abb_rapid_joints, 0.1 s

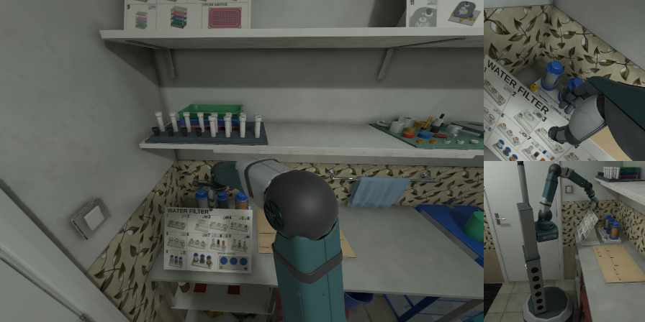R joints -12 13 107 33 29, 569 137 315, -16 26 -95, 96 -19 -21, 37, tips 15 21 124, 21 73 126, 5 73 125. Torso joints 731. Base. Camera 27 149 847, 83 -23 -50, -27 -96 0
MoveAbsJ [-11.8,12.9,106.7,32.9,28.7], vmax, fine, tool0;
g_MoveTo 37.1;
Set_thumb [14.9,20.7,124.4];
Set_index [21.2,72.9,125.5];
Set_middle [4.5,72.8,125.1];
Set_torso [730.8];
Set_base [0.0,0.0,0.0];

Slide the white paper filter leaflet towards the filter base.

MoveAbsJ [-12.2,5.2,115.6,29.8,25.2], vmax, fine, tool0;
g_MoveTo 37.4;
Set_thumb [14.9,20.2,124.2];
Set_index [21.4,73.5,125.6];
Set_middle [4.6,72.8,125.1];
